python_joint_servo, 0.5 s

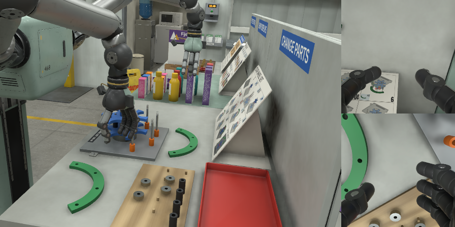R joints 128 42 -120 126 -70 21 111, 430 -198 114, -1 1 -100, 51 86 0, 50, tips 0 -38 145, 23 30 147, 0 30 147, -23 30 147. L joints 136 33 -139 83 -75 40 39, 588 326 215, 0 -1 -100, 0 100 -1, 41, tips 0 30 145, 23 -102 129, 0 -28 146, -23 -100 131. Torso joints 673. Base. Camera 704 -1021 495, -13 93 -34, 98 16 6
right.servo_j([2.240, 0.729, -2.102, 2.207, -1.229, 0.364, 1.940])
right.gripper.move(0.050)
right.move_thumb(0.000, -0.038, 0.145)
right.move_index(0.023, 0.030, 0.147)
right.move_middle(0.000, 0.030, 0.147)
right.move_ring(-0.023, 0.030, 0.147)
left.servo_j([2.381, 0.567, -2.428, 1.442, -1.314, 0.701, 0.677])
left.gripper.move(0.041)
left.move_thumb(0.000, 0.030, 0.145)
left.move_index(0.023, -0.102, 0.129)
left.move_middle(0.000, -0.028, 0.146)
left.move_ring(-0.023, -0.100, 0.131)
torso.move(0.673)
base.move(0.000, 0.000, 0.000)

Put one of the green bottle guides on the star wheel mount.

right.servo_j([2.183, 0.926, -2.202, 2.318, -1.244, 0.186, 2.100])
right.gripper.move(0.043)
right.move_thumb(0.000, -0.032, 0.145)
right.move_index(0.023, 0.028, 0.147)
right.move_middle(0.000, 0.028, 0.147)
right.move_ring(-0.023, 0.028, 0.147)
left.servo_j([2.380, 0.566, -2.428, 1.440, -1.315, 0.702, 0.676])
left.move_index(0.023, -0.102, 0.130)
left.move_ring(-0.023, -0.104, 0.128)
